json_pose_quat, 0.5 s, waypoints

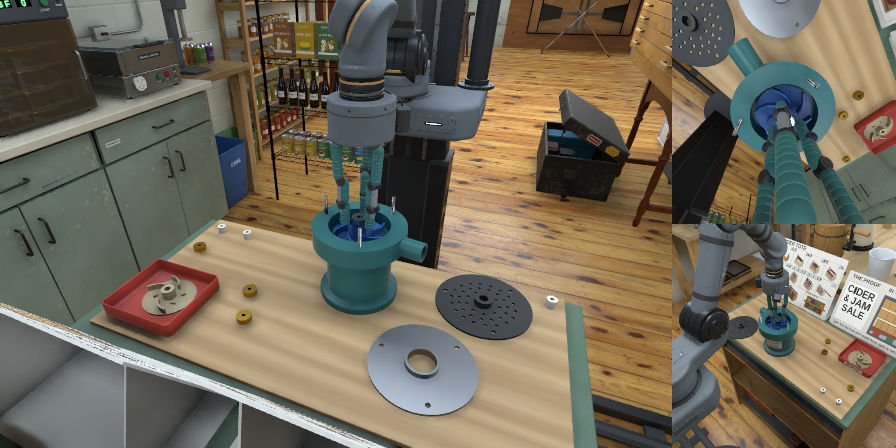R 522 59 988, 0 0 -100, 100 3 0, 33. Base. Camera 1078 255 1334, -78 -34 -52, -38 92 -2
{"arm": {"position": [0.522, 0.059, 0.988], "rotation": [0.001, 0.698, 0.716, 0.000], "gripper": 0.033}, "base": [0.000, 0.000, 0.000]}

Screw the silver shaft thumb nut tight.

{"arm": {"rotation": [-0.003, 0.782, 0.624, 0.002], "gripper": 0.017}}
